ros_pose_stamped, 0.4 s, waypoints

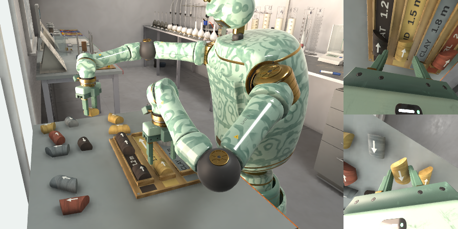R 660 -287 64, 1 0 -100, -60 -80 0, 41. L 415 160 72, 0 0 -100, -97 -23 0, 66. Base. Camera 544 888 526, -19 -90 -39, -98 20 2
right_pose: {position: {x: 0.6604, y: -0.2869, z: 0.0643}, orientation: {x: 0.948, y: -0.319, z: 0.005, w: 0.001}}
right_gripper: {position: 0.0409}
left_pose: {position: {x: 0.4147, y: 0.1601, z: 0.0716}, orientation: {x: -0.786, y: 0.619, z: 0.000, w: 0.002}}
left_gripper: {position: 0.0662}
base: {forward: 0.0000, left: 0.0000, turn_left: 0.000}

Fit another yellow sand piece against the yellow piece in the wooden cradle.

right_pose: {position: {x: 0.6123, y: -0.2087, z: 0.0844}, orientation: {x: 0.997, y: -0.080, z: 0.004, w: 0.000}}
right_gripper: {position: 0.0328}
left_pose: {position: {x: 0.4673, y: 0.1812, z: 0.0747}, orientation: {x: -0.864, y: 0.504, z: 0.003, w: 0.003}}
left_gripper: {position: 0.0660}
base: {forward: -0.0001, left: -0.0002, turn_left: 0.000}
